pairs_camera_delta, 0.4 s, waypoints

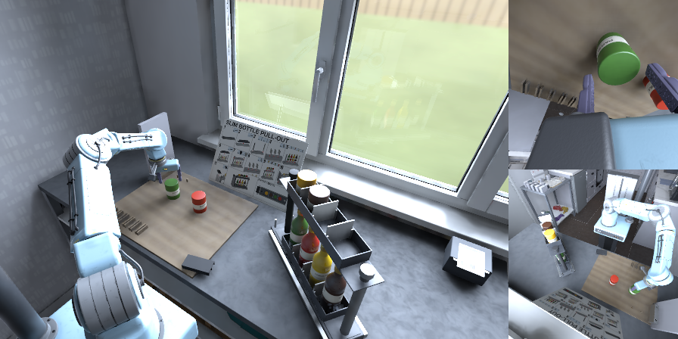R -388 45 1265, -1 81 59, 98 -12 18, 68. Base. Camera 886, 1 -81 -58

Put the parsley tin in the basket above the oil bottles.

position x=+5 y=+21 z=+17 | base forward=+0 left=+0 turn_left=+0.0
